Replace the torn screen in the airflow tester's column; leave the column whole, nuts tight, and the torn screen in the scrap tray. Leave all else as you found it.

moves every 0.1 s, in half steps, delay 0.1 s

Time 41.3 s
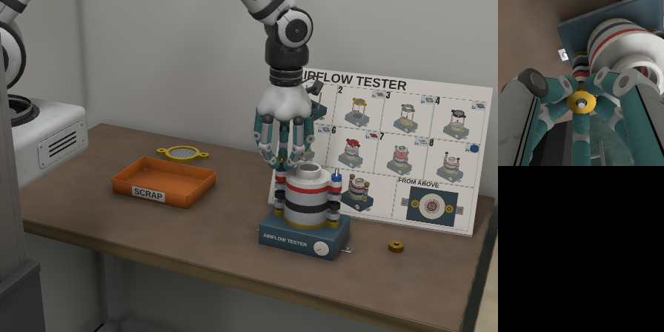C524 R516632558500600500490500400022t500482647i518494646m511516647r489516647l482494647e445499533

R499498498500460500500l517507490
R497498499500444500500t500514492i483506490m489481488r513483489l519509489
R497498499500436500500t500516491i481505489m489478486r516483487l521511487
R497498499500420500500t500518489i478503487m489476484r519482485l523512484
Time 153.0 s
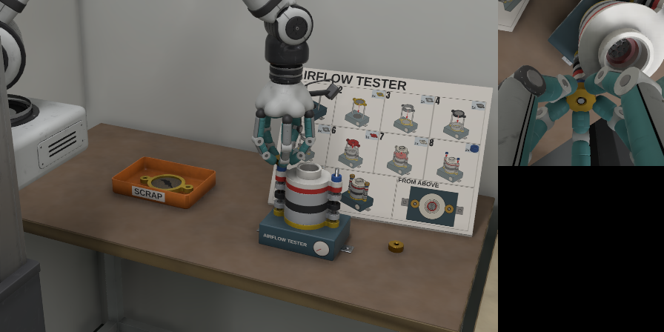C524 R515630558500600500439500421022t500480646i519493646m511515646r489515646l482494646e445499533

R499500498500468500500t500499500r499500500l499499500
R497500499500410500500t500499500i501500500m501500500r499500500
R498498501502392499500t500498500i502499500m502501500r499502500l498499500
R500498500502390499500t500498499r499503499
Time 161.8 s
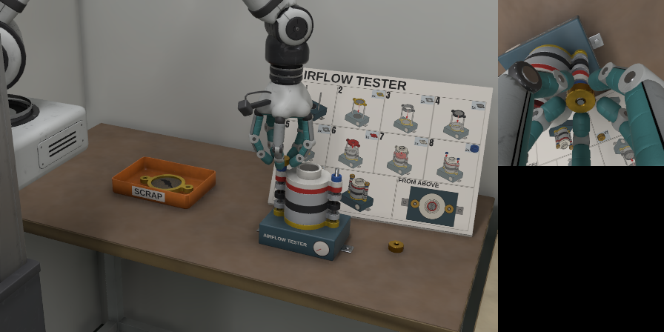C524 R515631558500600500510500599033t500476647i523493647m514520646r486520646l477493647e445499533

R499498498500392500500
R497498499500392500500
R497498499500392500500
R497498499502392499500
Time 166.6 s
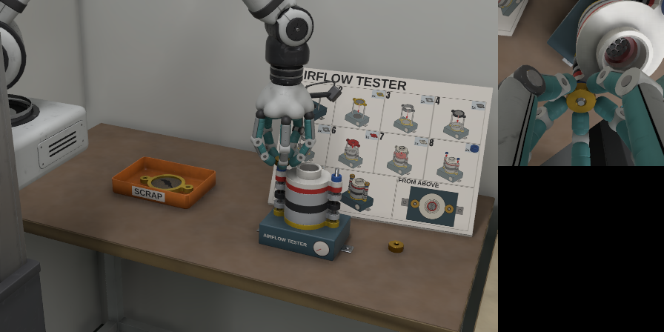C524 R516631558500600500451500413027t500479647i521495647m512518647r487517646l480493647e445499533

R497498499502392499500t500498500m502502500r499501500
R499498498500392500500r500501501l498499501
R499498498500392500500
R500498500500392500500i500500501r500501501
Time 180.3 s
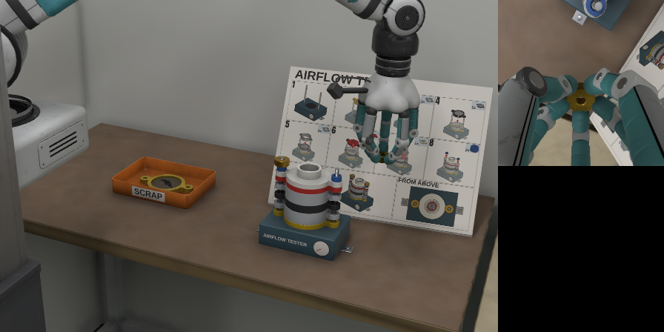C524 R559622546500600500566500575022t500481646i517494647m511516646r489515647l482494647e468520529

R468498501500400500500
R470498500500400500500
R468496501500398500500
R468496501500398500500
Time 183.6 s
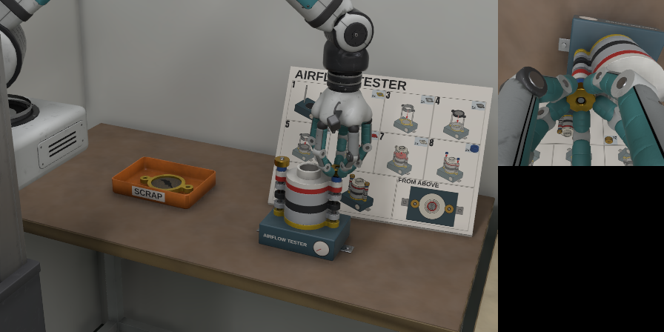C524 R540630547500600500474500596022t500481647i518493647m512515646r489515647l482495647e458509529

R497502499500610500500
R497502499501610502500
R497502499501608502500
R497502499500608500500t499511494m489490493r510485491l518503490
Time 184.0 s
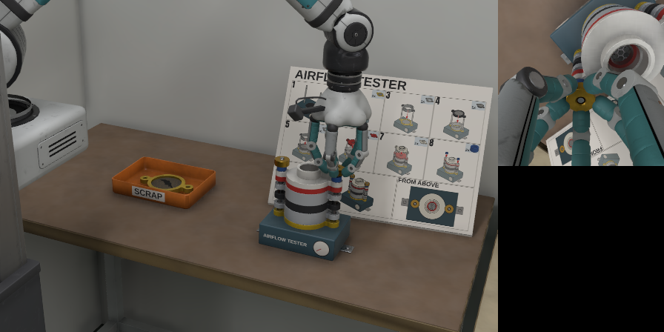C524 R540630547500600500551500586022t500481647i518494647m511515646r489515647l482494647e459509529

R497502499500610500500
R497502499500610500500
R497502499500610500500
R498502501500610500500
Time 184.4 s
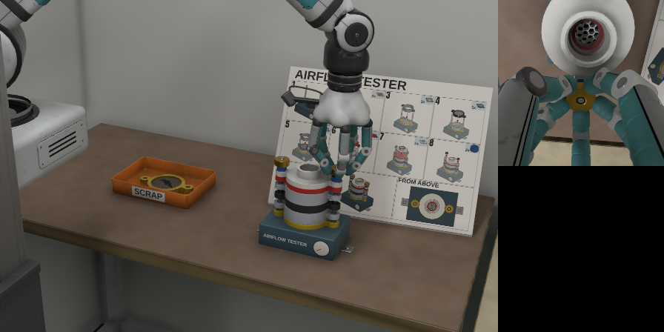C524 R540630547500600500597500524022t500481647i518494647m511516646r489515647l482494647e459509530

R497502499500610500500
R497502499500610500500
R497502499500610500500
R497502499500610500500
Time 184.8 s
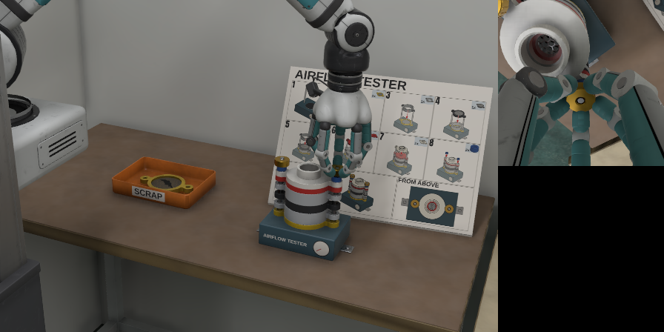C524 R540630547500600500585500447022t500481647i518494647m511516646r489515647l482494647e459509530

R497502499500610500500
R497502499500610500500
R497500499500610500500
R497500499500608500500
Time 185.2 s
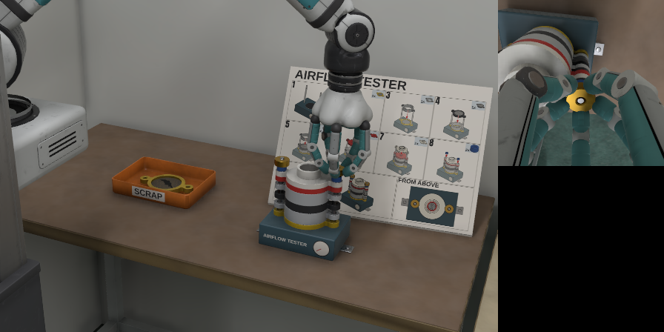C524 R540630547500600500522500402022t500481646i518494647m511516646r489515647l482494647e459509530

R497502499499608498500
R497502499499610498500t499510495i485505492m491490493r509486491l517502491
R498500501500610500500t500505498i493502497m496496498r504494497l508501497
R498502501500608500500t500499500i500499500m500500501r500500501l500500501
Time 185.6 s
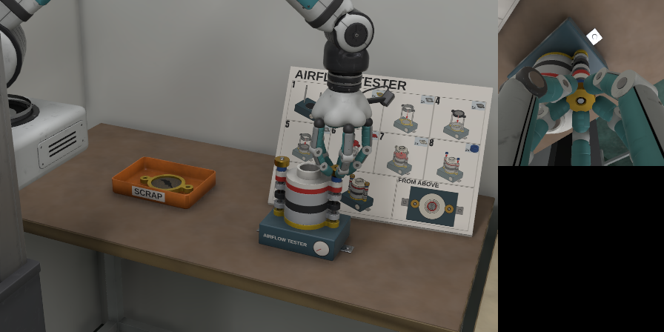C524 R540630547500600500445500416022t500481646i518494647m511516646r489515647l482494647e459509529

R497502499500554500500m500501500r500501500l499500500
R497502499500470500500t500499500i501500500
R498502501500412500500t500499500m500501499r499500499l500499499
R498500501500392500500t500498499i502500499m501501499r499501499l499499499
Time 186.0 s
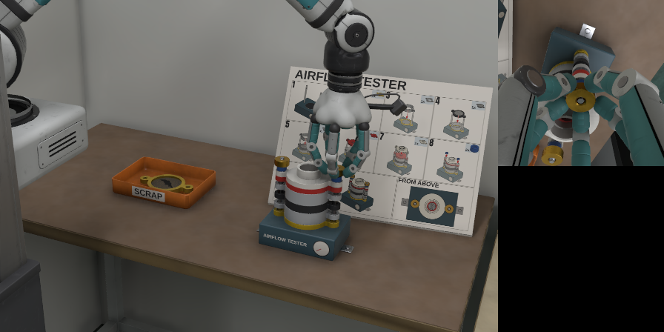C524 R540630547500600500421500439026t500479647i519493648m512517647r488517648l480494648e459509529

R497498499500390500500t500496499i504498499m503504499r498504499l495499499
R497496499500392500500t500497500m503503500
R497496499502392499500m502502500r499503500l497499500
R497498499502392499500r499501500
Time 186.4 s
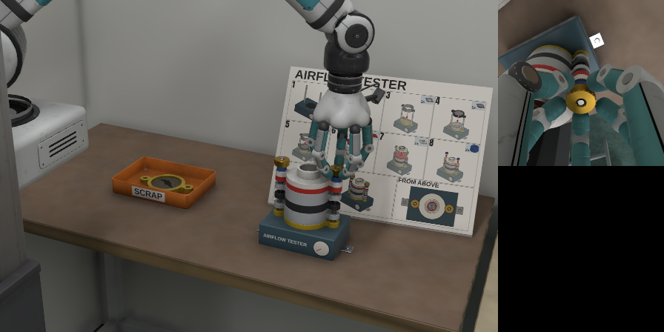C524 R540631547500600500488500401032t500476646i522492647m514520646r486519647l477493647e459509530

R497498499500392500500m500499500
R497498499500392500500
R497498499500392500500
R497498499500392500500
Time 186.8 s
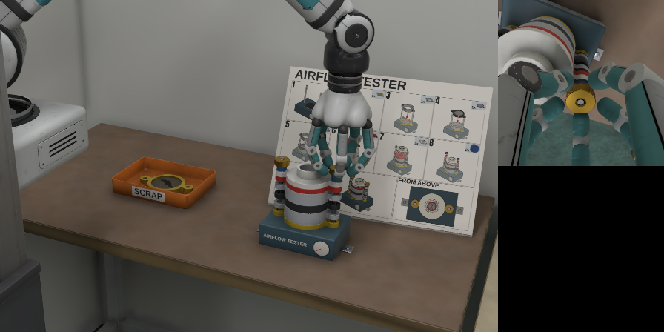C524 R540631547500600500563500422034t500475647i524492647m514520646r485520647l476492647e459509530

R497498499500392500500i500501500
R497498499500392500500
R497498499500392500500
R498498501500392500500
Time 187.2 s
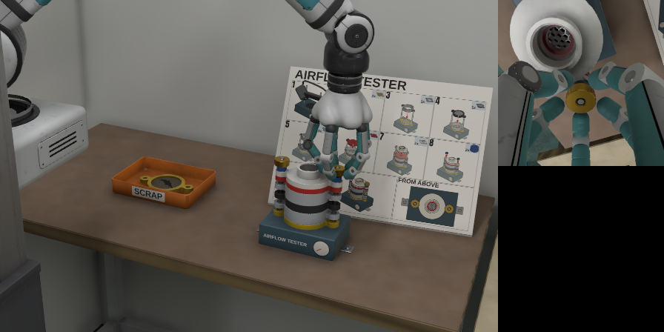C524 R540631547500600500600500490034t500475647i524492647m514520646r485520647l476492647e459509530

R498498501500392500500
R497498499500392500500
R497496499500392500500
R497496499500392500500
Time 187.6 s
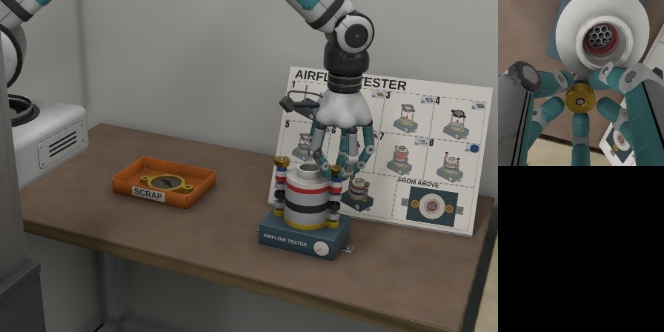C524 R540631547500600500576500565034t500475647i524493647m514520646r485520647l476492647e459509530

R497498499500392500500
R497498499500392500500
R497498499500392500500
R497498499500392500500
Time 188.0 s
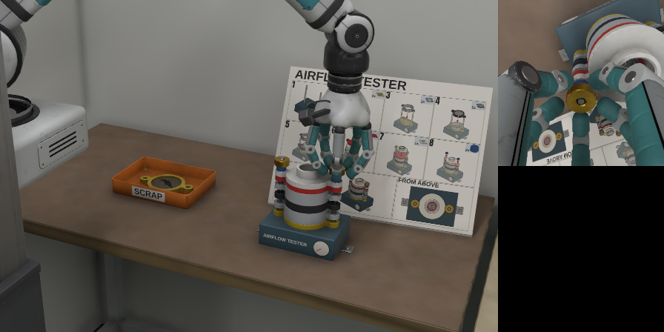C524 R540631547500600500507500600034t500475647i524493647m514520646r485520647l476492647e459509530

R497498499500392500500
R497498499500392500500
R497498499502392499500
R497498499502390499500t500503500i497501500m499499501r502497500l503501500
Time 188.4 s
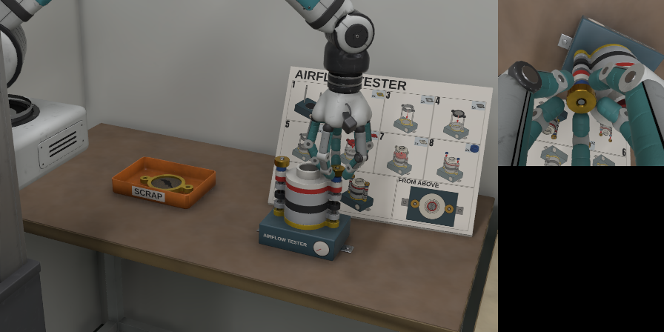C524 R540631547500600500434500575034t500475647i524493647m514520646r485520647l476492647e459509530

R497496499500392500500t500505500i495501500m498497501r503495500l505502500
R498496501500406500500t500505500i494501500m497496500r503495500l505502500
R498498501500444500500t500505500i494501500m497495500r504495500l506502500
Rt500505500i497501500m496495500r504495500l506502500
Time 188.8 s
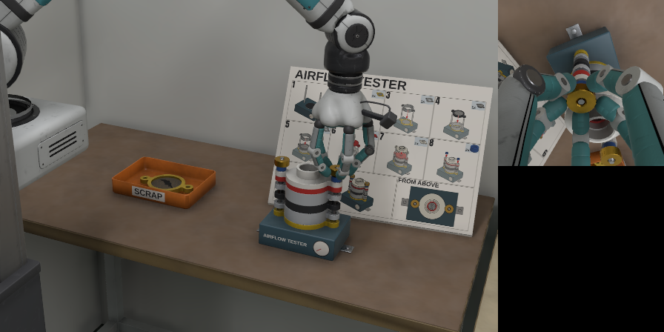C524 R541630547500600500400500508027t500479647i520494647m513518647r487517647l480493647e459509530

Rt500502499i497501498m499497498r503498498l503501498
Rt500505497i491503495m495492495r506493495l508503495
R497500499500514500500t500509494i485504491m492488491r509488491l513504491
R497498499500554500500t500511494i483505491m490486491r511487491l516505491
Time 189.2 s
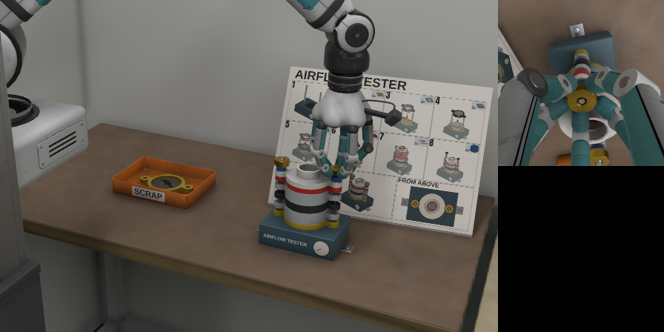C524 R541631547500600500400500500024t500481647i519494647m512517647r488516647l481494647e459510530

R497498499500590500500r510487491l515505492
R497498499499606498500i485506491m491487492l515504492
R497496499499608498500
R497496499500608500500i485507492
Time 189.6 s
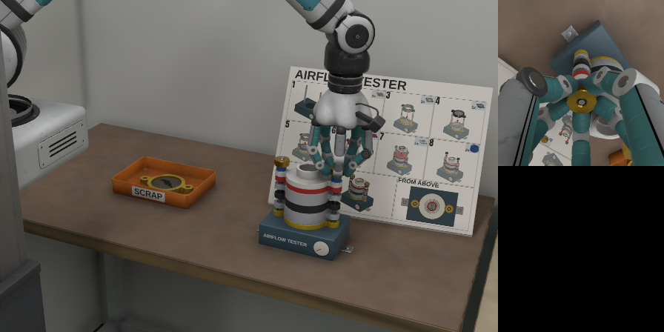C524 R541631547500600500415500553022t500481646i518493647m512516646r489515647l482495646e459509530

R497498499500608500500
R496496499500608500500
R496496499500608500500
R497498499500608500500i485507491r508487491
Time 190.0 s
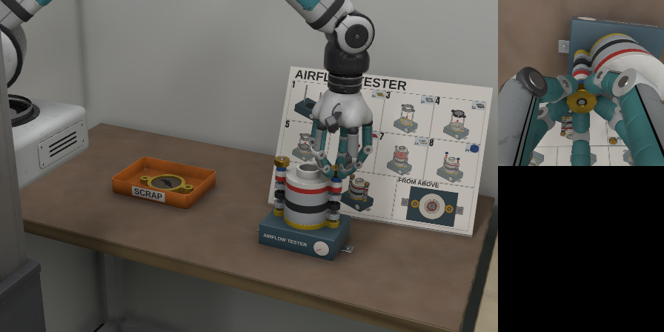C524 R541631547500600500478500598022t500481646i518493647m512516646r489515647l482494646e459509530

R496498499500608500500
R496496501500608500500
R498496501500608500500
R498498501500608500500
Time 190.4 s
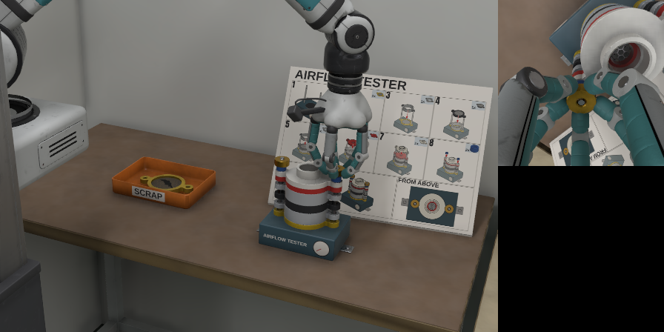C524 R540631547500600500554500584022t500481646i518494647m511516646r488515646l482494646e459509530

R498496501499610498500
R498496501499610498500
R498496501500608500500
R498496501502608499500
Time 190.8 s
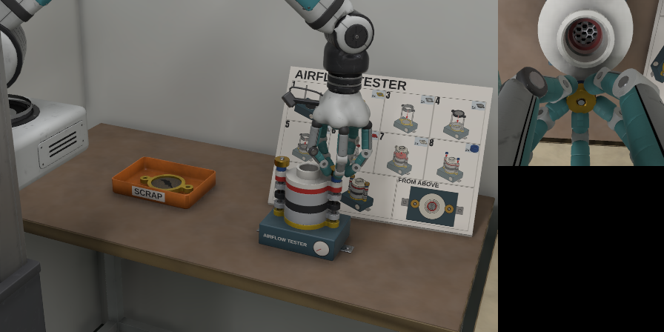C524 R540631547500600499598500520022t500481646i518494647m511516646r488515646l482494647e459509530

R498496501500608500500
R498496501500608500500
R498496501499608498500
R497496499499608498500
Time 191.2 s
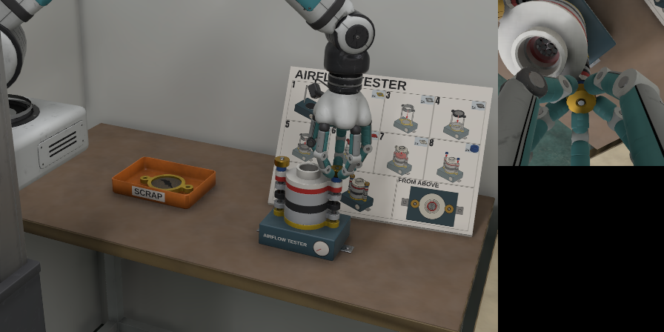C524 R540631547499600500583501444022t500481646i518494646m511516646r488515646l482494647e459510530

R497496499500608500500
R497498499500610500500
R497498499500610500500
R497496499499608498500
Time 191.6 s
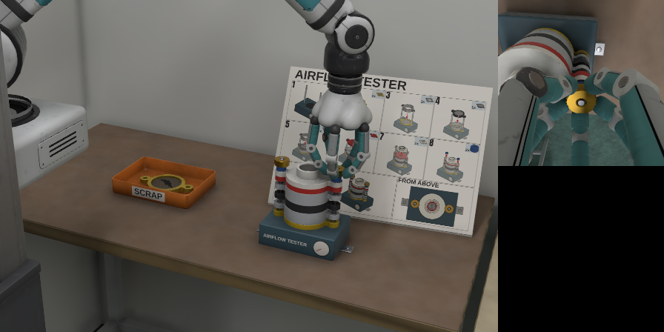C524 R540631547499600500517500402022t500481646i518494646m511516646r488515646l482494647e459510530

R497496499499608498500
R497496499500608500500t500509496i488506494m493489494r507489494l513503494
R497496499500608500500t500503499i495502498m497496498r503496498l505501498
R497498499500602500500t500499500i500499500m500500499r500501500l499500500
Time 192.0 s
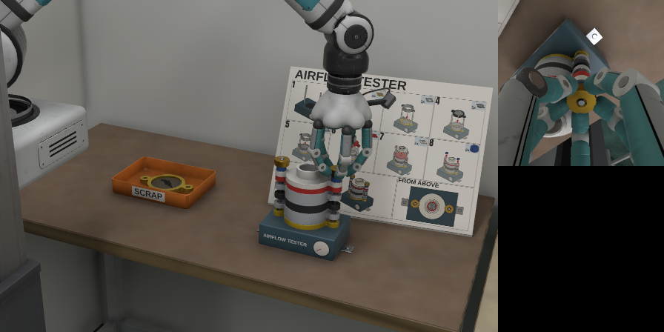C524 R540631547500600500442500419022t500481646i518494647m511516646r488515646l482494647e459509530

R497498499500536500500m500501500
R497498499500454500500t500499499i501500499m500500499r499500499
R497498499500406500500m500500499r499500499l500500499
R497498499500392500500t500498500i503500500m502502500r499502500l498499500
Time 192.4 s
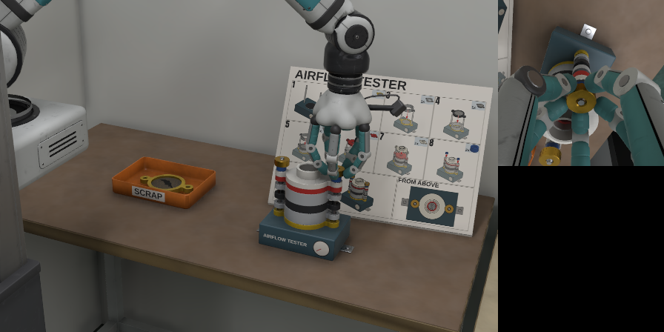C524 R540631547500600500423500436026t500479647i519493647m512518647r487516647l480493647e459510530

R497496499500390500500t500496500i504499500m503503500r498504500l496499500
R497496499500392500500t500497500m502502500r499503500l496499500
R497498499502392499500i502499500m501501500
R497498499502392499500l499500500
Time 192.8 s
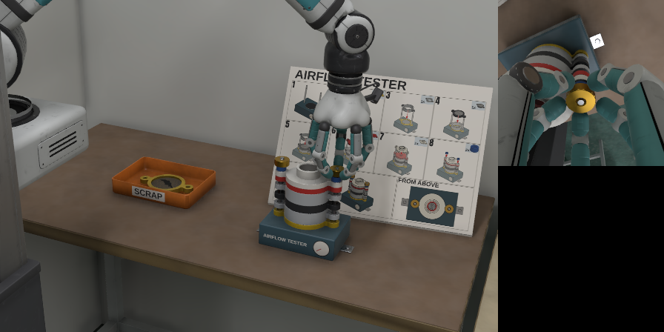C524 R540631547500600500492500400032t500476646i523493647m514520646r485519646l477493647e459509530

R497498499500392500500
R498498501500392500500m501500500
R498498501500392500500
R497496499500392500500
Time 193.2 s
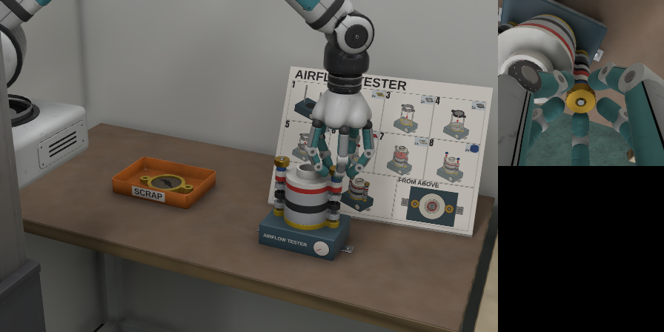C524 R540631547500600500566500425033t500476646i523492647m514520646r485520646l476492647e459510530

R497496499500392500500
R497498499500392500500
R497498499500392500500
R497498499500392500500
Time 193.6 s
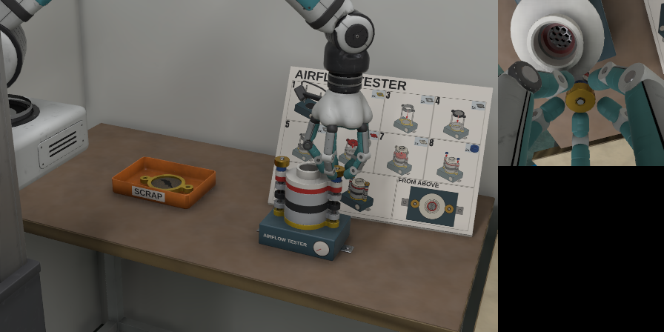C524 R541631547500600500600500494033t500476646i523492647m515520646r485520646l476492647e459509530

R497498499500392500500
R497498499500392500500
R497498499500392500500
R497498499500392500500
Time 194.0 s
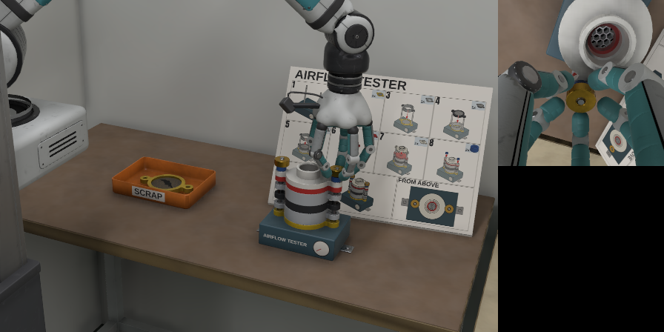C524 R540631547500600500574500567033t500476646i523492647m515520646r485520646l476492647e459509530

R497498499500392500500
R497498499500392500500
R498498501500392500500
R498498501500390500500
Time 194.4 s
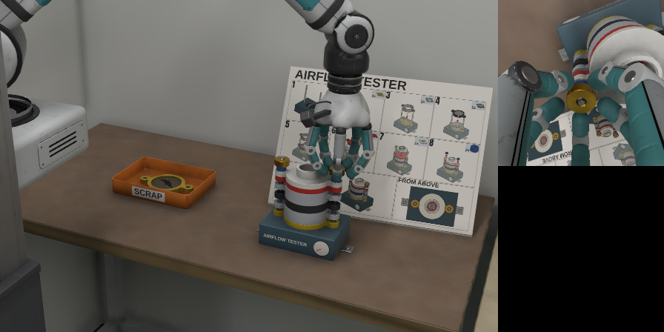C524 R540631547500600500503500600033t500476646i523492647m515520646r485520646l476492647e459509530

R497496499500390500500
R497496499500392500500
R497498499502392499500
R496498499502392499500t500503500i497501500m498498500r502498500l504501500
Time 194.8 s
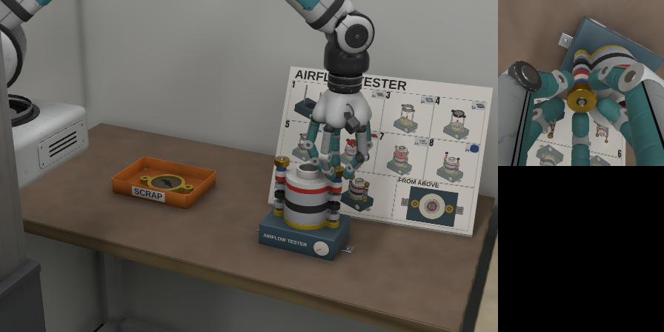C524 R541631547500600500430500572033t500476646i523492647m515520646r485520646l476492647e459509530

R497498499500392500500t500504500i495502500m497497500r503497500l505501500
R497498499500412500500t500504500m497497500r503497500l505502500
R497498499500454500500t500504500i495502500m497496500r503496500l505502500
Rt500504500i499500500m498496500r503496500l505502500
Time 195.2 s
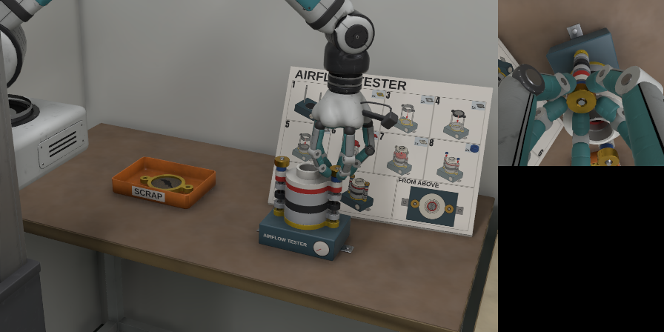C524 R540631547500600500400500506027t500479646i520494647m512518646r487517647l480493647e459510530

Rt500501500i498500499m500499500r501499500l502501499
Rt500504498i492502496m497494497r504495496l508503496
R497500499500520500500t500508495i486504493m493490493r508490493l513505492
R497498499500562500500t500511494i483505491m491487491r509487491l516506490
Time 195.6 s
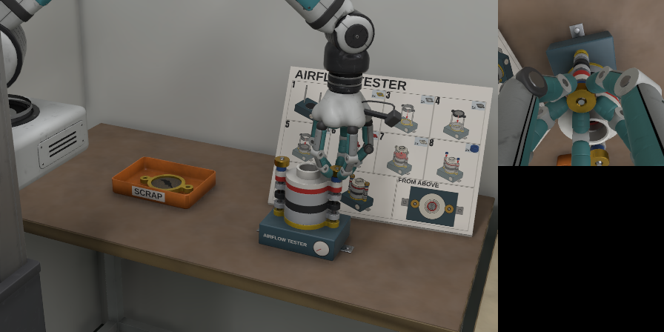C524 R540631547500600500400500500025t500480647i520494647m512517647r488516647l481494648e459509530

R497498499500594500500
R497498499500606500500t500509495m491489492l515505491
R497496499500608500500
R497496499500608500500l515504492
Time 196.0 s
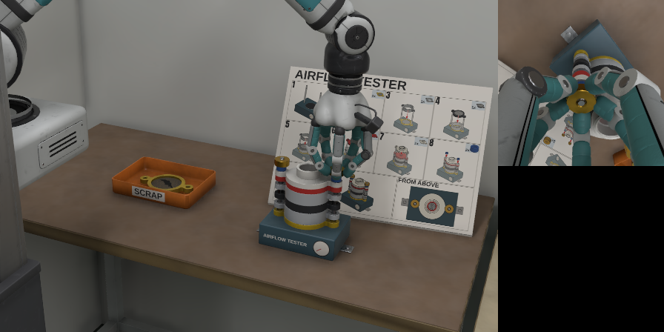C524 R540631547500600500417500556022t500481646i519494647m511516646r489516646l482494646e459510530

R497496499500608500500
R498496501499608498500
R498496501499610498500
R497496499500610500500
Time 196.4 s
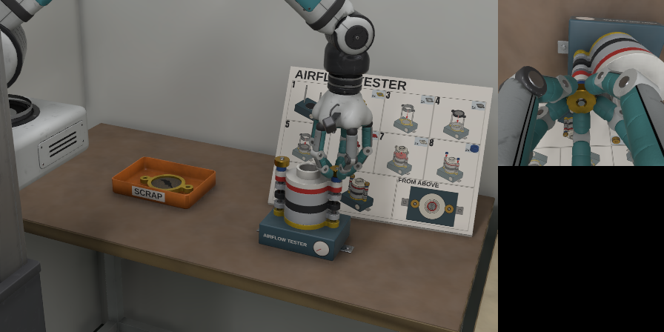C524 R540631547500600500481500598022t500481646i519494647m511516646r489516646l482494647e459510530

R497496499500608500500
R498496501500608500500
R498496501500608500500r507488493
R497496499500608500500
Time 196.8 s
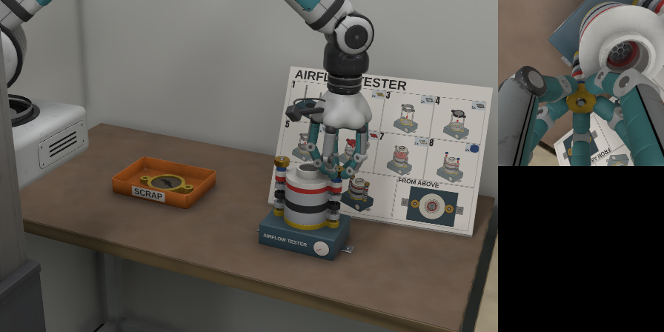C524 R540631547500600500558500582022t500481646i519494647m511515646r489516646l482494647e459510530

R497496499500608500500
R497496499500608500500
R497496499499608498500
R497496499499608498500
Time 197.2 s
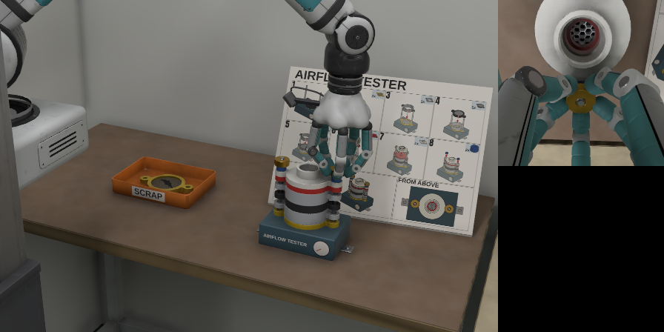C524 R540631547499600500599501516022t500481646i519494647m511515646r489516646l482494647e459510530

R498496501500608500500
R498496501502610499500
R497496499499610498500
R497496499499608498500
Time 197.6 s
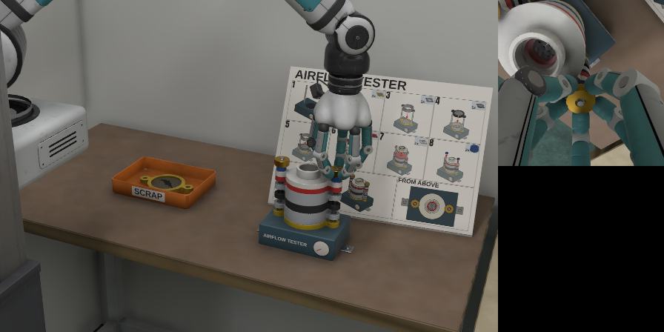C524 R540631547500600500580500440022t500481646i518494647m511516646r489516646l482493647e459510530

R497496499500608500500t500510495m492490493r507488493l515506491
R497496499500608500500
R497496499500608500500
R497496499499608498500
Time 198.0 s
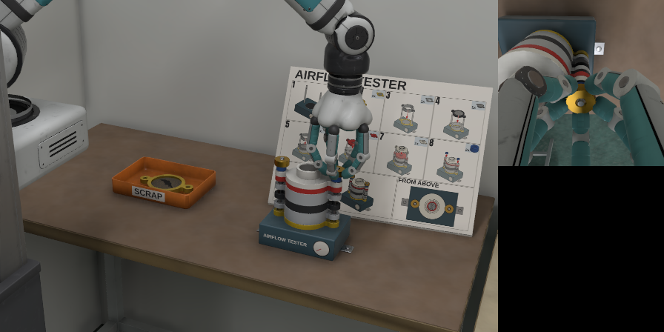C524 R540631547500600500514500401022t500481646i518494647m511516646r488516646l482494647e459510530

R497496499499608498500
R497496499500608500500t500507496i489503494m495492495r505491495l511504494
R497496499500608500500t500502499i497501499m498498499r501497499l503501499
R497496499500594500500t500499500i501500500m500501500r499500500l499500500
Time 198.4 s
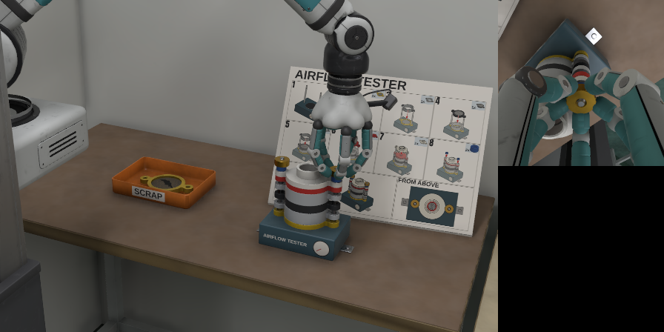C524 R540631547500600500439500421023t500481646i518494647m511516646r488516646l482494647e459510530

R497496499500520500500
R497496499500440500500t500499500m500500499r500500499
R497496499500400500500i501499499m501500499r500501499l500500499
R496496499500392500500t500497500i503499500m502502500r499503500l497499500
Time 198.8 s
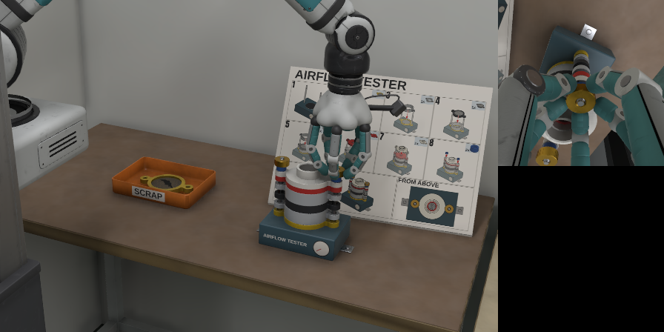C524 R541631547500600500426500433026t500479646i520494647m511518646r487517647l480493647e459510530

R497496499500392500500m502502500r499503500l497499500
R497498499502392499500r499502500
R497498499502392499500t500499500i502499500l498500499
R497498499500392500500t500499500i501499500m501500501
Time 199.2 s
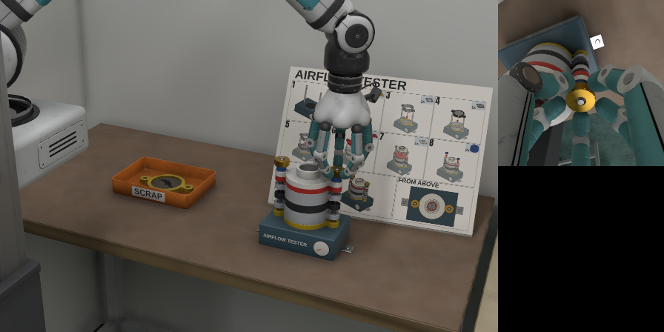C524 R540631547500600500496500400031t500477646i522493647m513519646r486519646l478492647e459509530

R498498501500392500500m501500501l499500500
R498498501500392500500
R497498499500392500500
R497498499500392500500
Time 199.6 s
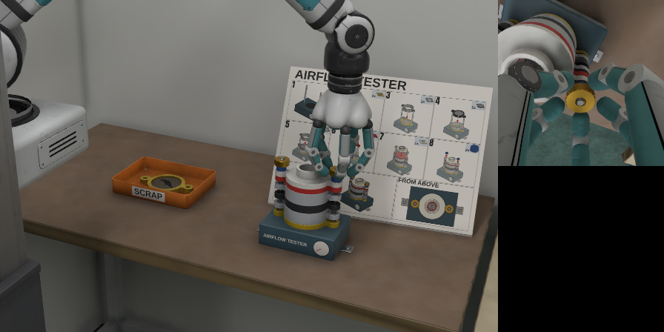C524 R541631547500600500569500427033t500476646i523493647m514520647r486520646l476492647e459510530

R497498499500392500500
R497498499500392500500
R497496499500392500500
R497496499500392500500
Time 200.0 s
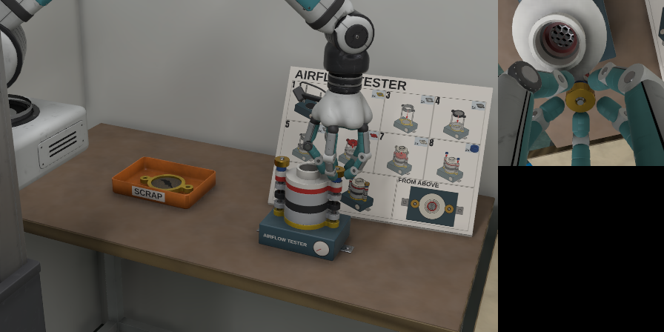C524 R541631547500600500600500498033t500476646i523493647m514520647r486520646l476492647e459510530

R497498499500392500500
R497498499500392500500
R497498499500392500500
R497498499500392500500
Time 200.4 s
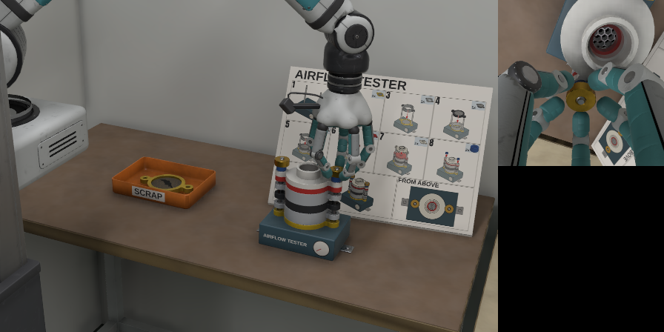C524 R541631547500600500571500570033t500476646i523493647m514520647r486520646l476492647e459509530

R497498499500392500500
R497498499500392500500
R497498499500392500500
R498498501500392500500
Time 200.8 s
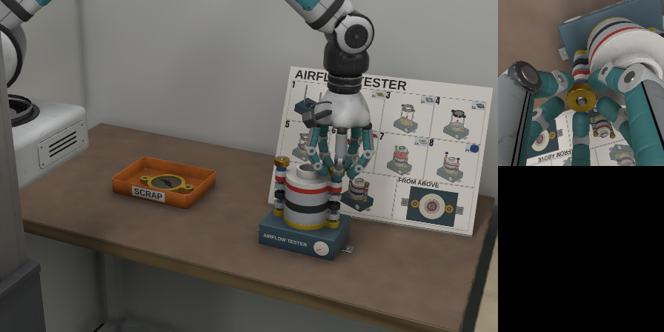C524 R541631547500600500499500600033t500476646i523493647m514520647r486520646l476492647e459509530

R498498501500392500500
R496498499500390500500
R496498499500390500500i499500500m499499500l501501500
R497498499500392500500t500504501i496501500m497496500r502497501l504502500
